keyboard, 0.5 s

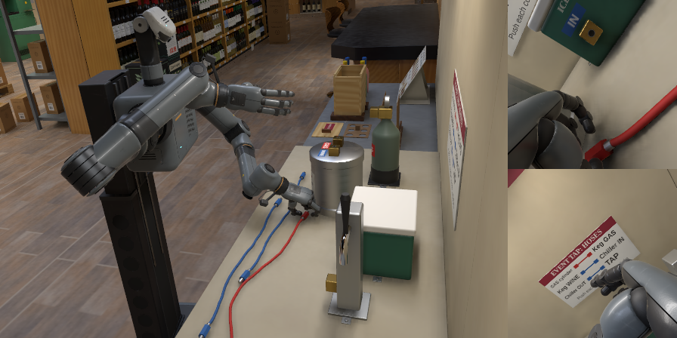R 19 358 1241, 65 23 72, 72 13 -68, 96, tips 17 -13 122, 29 106 123, 6 107 125, -18 107 121. L 113 860 1420, 24 93 27, -94 16 29, 18, tips 18 -23 108, 26 -70 109, 6 -44 75, -13 -40 67. Base. Camera 872, -4 42 90, 100 9 0

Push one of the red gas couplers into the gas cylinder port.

L> a1 f11 w1 x1
